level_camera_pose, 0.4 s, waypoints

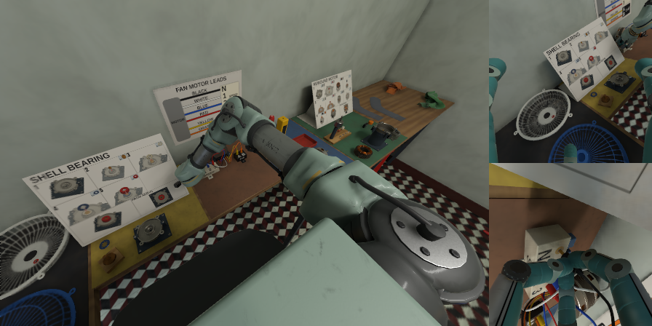R -232 615 522, -17 71 69, -18 -71 68, 0, tips 0 -5 141, 10 0 145, -10 0 145. L -567 299 -137, 2 25 97, 98 -21 3, 142, tips 0 82 147, 71 -41 147, -71 -41 147. Base. Head -33 48. Camera 675, 0 74 67, 100 0 0
R442654380483571569482429568000t500500500i500500500m500500500 L358575216502525597598479503142t500500500i500500500m500500500 B500500500 E500500

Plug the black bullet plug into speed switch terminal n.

R442654380483571569482429568006t500506497i477493485m522493486 E501500
